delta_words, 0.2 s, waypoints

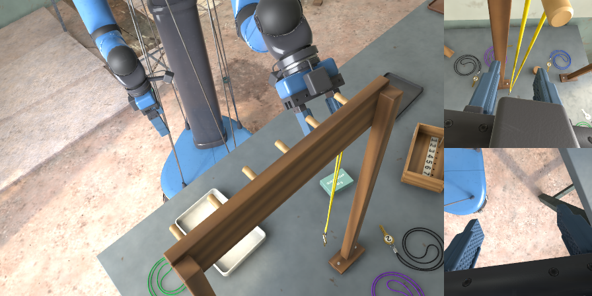R -305 810 749, 19 98 -9, 31 -15 -94, 94. L 109 520 403, 32 65 -69, -91 0 -42, 45. Base. Camera 1792, -12 79 61, 99 15 0

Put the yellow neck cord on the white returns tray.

R right 0 L right 9 down 7 near 18 tipaway 0 close 40 B500500500
